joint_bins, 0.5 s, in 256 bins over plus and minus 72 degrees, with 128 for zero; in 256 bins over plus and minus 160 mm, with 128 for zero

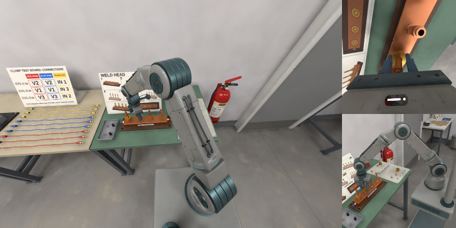R joints -30 38 11 93 -10 50 -73, 496 340 79, 1 0 -100, -88 -47 -1, 35. Torso joints 496. Base. Head -2 50. Camera 0 147 677, 65 -3 -76, -4 -100 0

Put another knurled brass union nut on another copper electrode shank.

111 127 104 128 148 128 219 0 128 128 128 128 128 128
